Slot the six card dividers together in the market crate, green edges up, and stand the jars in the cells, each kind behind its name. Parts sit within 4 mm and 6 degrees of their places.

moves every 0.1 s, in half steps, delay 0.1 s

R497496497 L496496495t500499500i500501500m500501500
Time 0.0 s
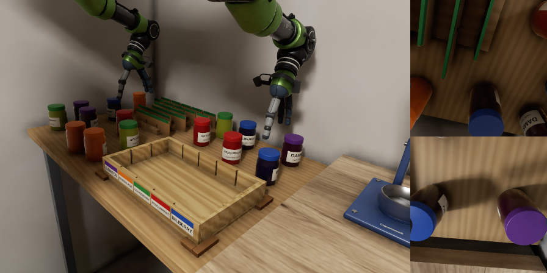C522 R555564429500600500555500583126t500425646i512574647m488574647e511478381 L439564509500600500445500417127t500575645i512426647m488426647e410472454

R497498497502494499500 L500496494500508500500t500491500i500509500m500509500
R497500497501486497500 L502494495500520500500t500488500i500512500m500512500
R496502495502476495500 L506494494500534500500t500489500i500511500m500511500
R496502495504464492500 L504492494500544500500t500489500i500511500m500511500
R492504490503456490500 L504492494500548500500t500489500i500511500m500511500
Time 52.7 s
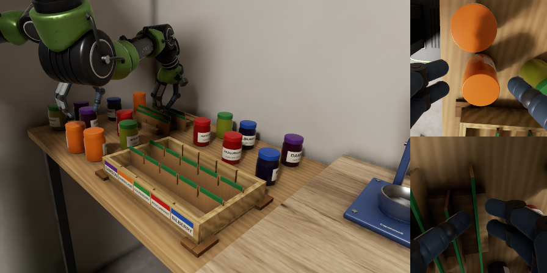C522 R471568480481598505432491427013t500484645i512515647m488515647e445518381 L419561437500600500570500572057t500537645i512464646m488464647e322516432

hold
hold
L499500498
R501498496 L501500497
hold
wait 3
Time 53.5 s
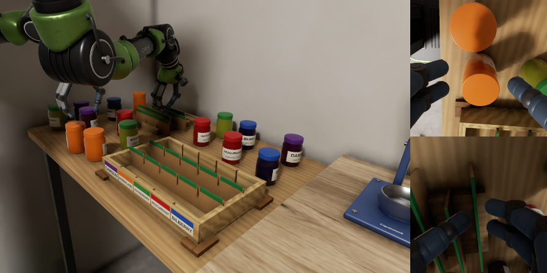C522 R471568479481598506432491427013t500484645i512515647m488515646e445518381 L419561437500600500570500572057t500537645i512464646m488464647e322516432

R490502508
R479506518
R460510538
R448516551
R440522558502502499500
R441530555
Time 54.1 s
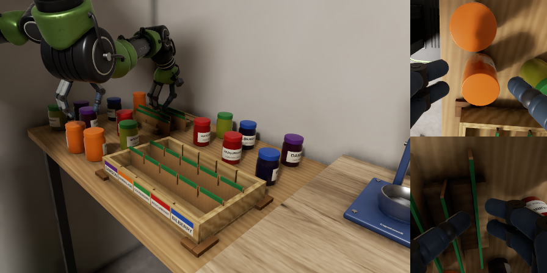C522 R466570484481598506432491427013t500484645i512515647m488515646e444516385 L419561437500600501570500572057t500537645i512464646m488464647e322516432

R455540542
R471544525
R487542511
R494536502
hold
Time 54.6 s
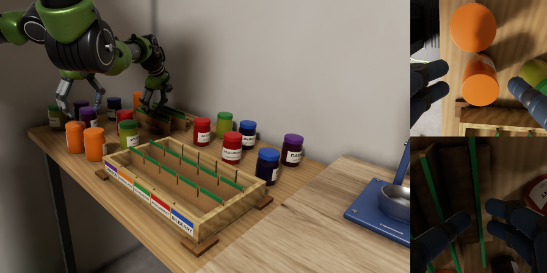C522 R458578493482598506431492428013t500484645i512515647m488515646e442513392 L419561437500600500570500572057t500537645i512464646m488464647e322516432

R499510496
hold
hold
hold
Rt500503500i500496500m500496500
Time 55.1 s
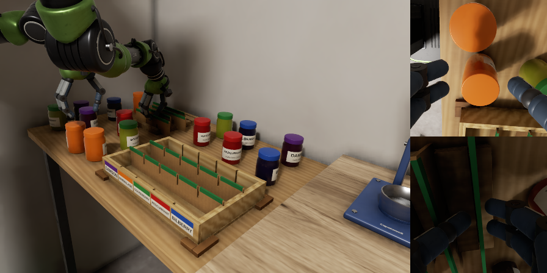C522 R458581493482598506431492428013t500484645i512515647m488515646e442513392 L419561437500600500570500572057t500537645i512464646m488464647e322516432

Rt500504500i500495500m500495500
Rt500504500i500495500m500495500
Rt500504500i500495500m500495500
Rt500504500i500495500m500495500
Rt500504500i500495500m500495500
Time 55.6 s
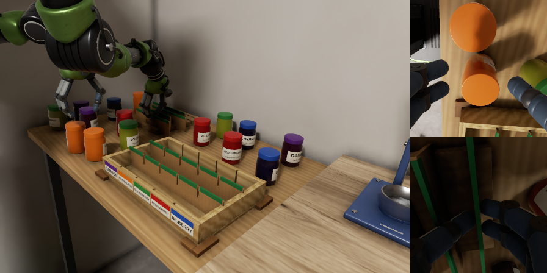C522 R458580493482598506431492428003t500489645i512509647m488509647e442513392 L419561437500600500570500572057t500537645i512464646m488464647e322516432

Rt500504498i500496498m500496498
Rt500514492i500489494m500489494
Rt500523486i500482490m500482490
Rt500525485i500480489m500480489
R501496497
R501486497
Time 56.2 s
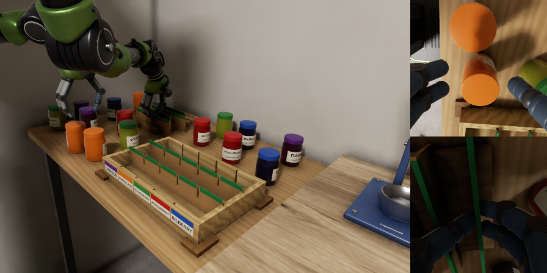C522 R458581493482598506431492428000t500492644i512507646m488507646e442513392 L419561437500600500570500572057t500537645i512464646m488464647e322516432

R501474497
R503456490500502500500
R505444479500506500500
R514436450500518500500
R522438420498530501500
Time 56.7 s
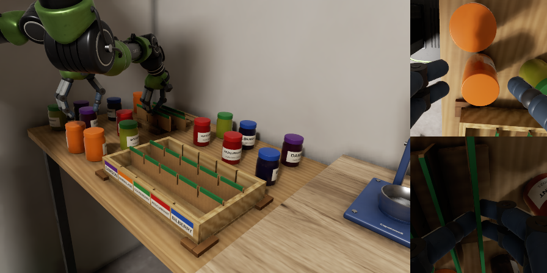C522 R458575492482598507430492429000t500492644i512507646m488507646e442514390 L419561437500600500570500572057t500537645i512464646m488464647e322516432

R529444398498542501500
R532454389499548503500
R533464390499552503500
R530472396499552503500
R528476401499552503500 L499500498
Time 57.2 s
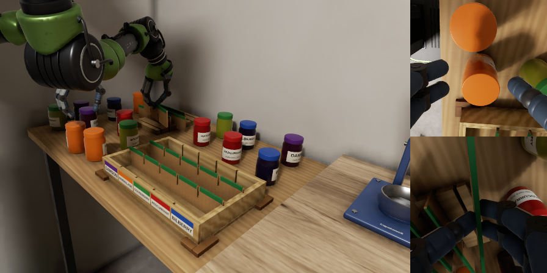C522 R464564474483598511414491450000t500492644i512507646m488507646e441520375 L419561437500600500570500572057t500537645i512464646m488464647e322516432

R528480405498552501500
R526484408498552501500
R525488410498552501500
R525492410499552503500
R525494410499550503500
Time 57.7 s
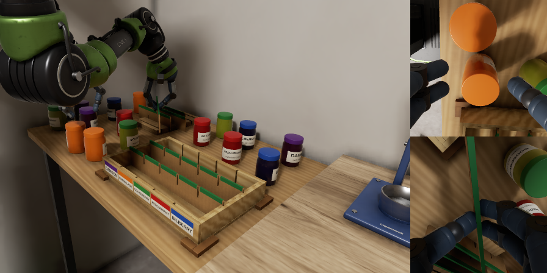C522 R469560455487598516402490484000t500492644i512507646m488507646e438523361 L419561437500600500570500572057t500537645i512464646m488464647e322516432

R525498410499550503500
R525498410498550501500
R524500408498552501500
R526500406500552500500
R527500403501552502500t500523487i500480489m500480489
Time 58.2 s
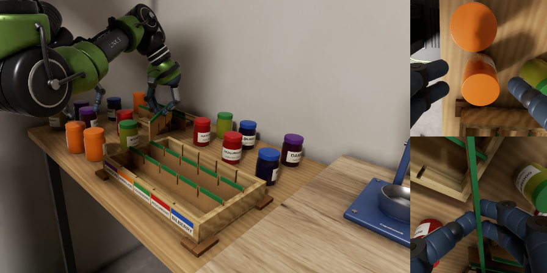C522 R475560437492598520403488519000t500492644i512507646m488507646e436523350 L419561437500600500570500572057t500537645i512464646m488464647e322516432

R528500401501552502500
R530500394501552502500
R532504387498550501500
R532512387500546500500
R529520396500540500500
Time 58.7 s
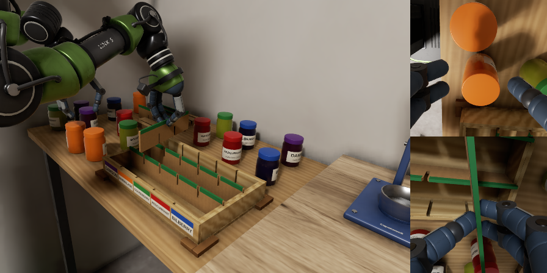C522 R481560417498597523416487552000t500492644i512506646m488507646e430522338 L419561437500600500570500572057t500537645i512464646m488464647e322516432

R521528422500528500500
R513532453
R505524477
R501514491
R499504498500502500500
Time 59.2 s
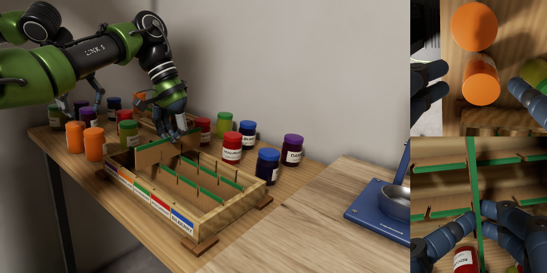C522 R485565402502597523427486567000t500492644i512506646m488507646e423520331 L419561437500600501570500572057t500537645i512464646m488464647e322516432

hold
hold
hold
R498502501498500501500
R499504503497500499500
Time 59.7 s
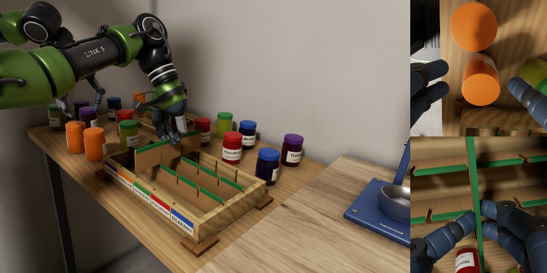C522 R485566402503597523428486568000t500492644i512506646m488507646e422520331 L419561437500600501570500572057t500537645i512464646m488464647e322516432

R499508503497502499500
R499510503
R498512501
R500512500
R499512498
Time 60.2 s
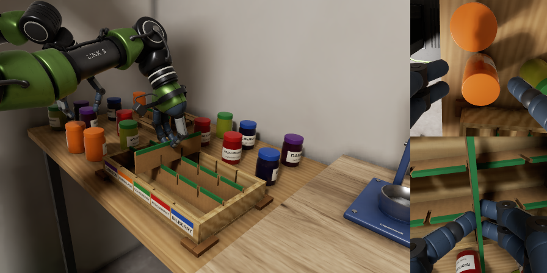C522 R485568403503598521428487569000t500492644i512506646m488507646e423520332 L419561437500600501570500572057t500537645i512464646m488464647e322516432

R501510496
R499508498
R496506501
hold
R502502499
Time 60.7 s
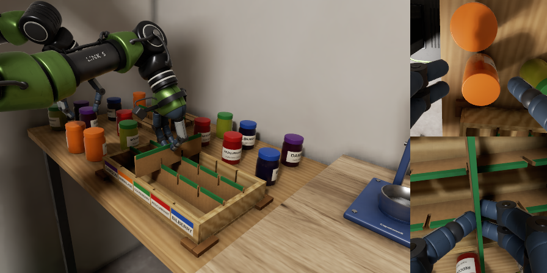C522 R485569403503598521428487569000t500492644i512506646m488506646e423520331 L419561437500600501570500572057t500537645i512464646m488464647e322516432

R505500496
R502500499
R497500503
hold
R499502496
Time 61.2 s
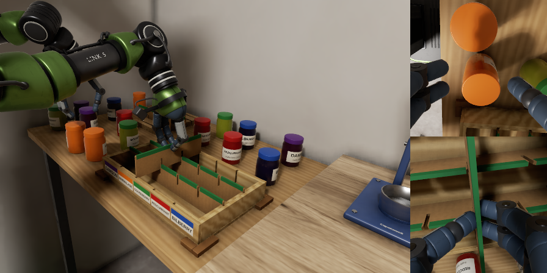C522 R485570403503598521428487568000t500492644i512506646m488506646e423520332 L419561437500600501570500572057t500537645i512464646m488464647e322516432

R502502493
R498502494
R494502500
R494502502
R503502501
